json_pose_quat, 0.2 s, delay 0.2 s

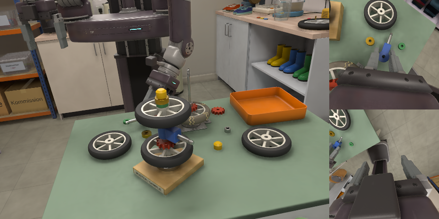R 349 -156 261, 0 0 -100, 0 -100 0, 94. L 385 139 49, 46 -46 -76, -71 -70 0, 30. Camera 1057 308 394, -88 -16 -45, -13 99 -9
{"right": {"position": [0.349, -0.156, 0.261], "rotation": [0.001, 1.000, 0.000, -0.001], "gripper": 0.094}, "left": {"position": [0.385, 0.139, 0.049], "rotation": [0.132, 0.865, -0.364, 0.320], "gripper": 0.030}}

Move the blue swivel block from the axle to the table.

{"right": {"rotation": [0.001, 1.000, 0.000, 0.000]}, "left": {"position": [0.386, 0.138, 0.034], "rotation": [0.128, 0.867, -0.361, 0.318], "gripper": 0.010}}
